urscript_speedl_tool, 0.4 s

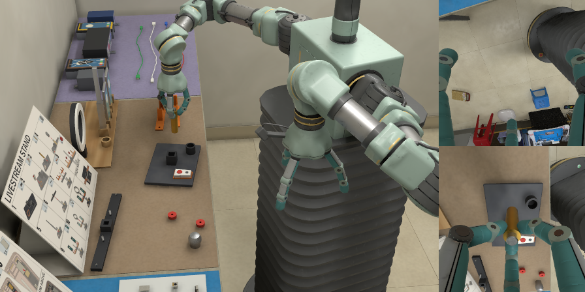R -154 994 1559, -1 100 0, 80 1 -60, 15, tips 0 -16 145, 14 8 145, -13 7 144. L 165 770 935, 0 100 0, -35 0 94, 142, tips 0 82 147, 71 -41 147, -71 -41 147. Base. Camera 1959, -1 59 81, 100 1 0

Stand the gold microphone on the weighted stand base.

speedl(in_tool([0.031, 0.062, 0.077, 0.02, -0.01, -0.02]), a=5) # right
rq_move(216) # right
set_thumb([0.000, 0.000, 0.000]) # right
set_index([0.000, 0.000, 0.000]) # right
set_middle([0.000, 0.000, 0.000]) # right
speedl(in_tool([0.000, -0.001, 0.000, 0.00, 0.00, 0.00]), a=5) # left
rq_move(0) # left
set_thumb([0.000, 0.000, 0.000]) # left
set_index([0.000, 0.000, 0.000]) # left
set_middle([0.000, 0.000, 0.000]) # left
set_base([0.000, 0.000, 0.000])
